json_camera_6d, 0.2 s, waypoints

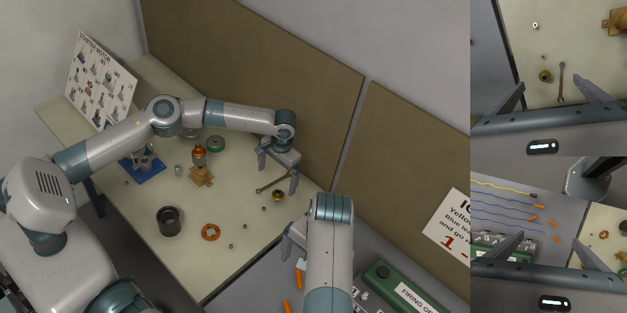R 169 270 937, -1 65 76, -72 -53 45, 128. L 137 77 1379, -1 65 76, -68 -56 48, 128. Base. Camera 1202, 1 -65 -76
{"right": {"position": [0.169, 0.270, 0.937], "rotation": [-0.695, 0.542, -0.473, -0.719, -0.532, 0.447], "gripper": 0.128}, "left": {"position": [0.137, 0.077, 1.379], "rotation": [-0.738, 0.506, -0.447, -0.675, -0.563, 0.476], "gripper": 0.128}, "base": [0.000, 0.000, 0.000]}

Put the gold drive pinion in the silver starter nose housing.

{"right": {"position": [0.168, 0.269, 0.937], "rotation": [-0.694, 0.542, -0.473, -0.719, -0.532, 0.446], "gripper": 0.128}, "left": {"position": [0.141, 0.082, 1.380], "rotation": [-0.738, 0.509, -0.443, -0.675, -0.563, 0.477], "gripper": 0.128}, "base": [0.000, 0.000, 0.000]}
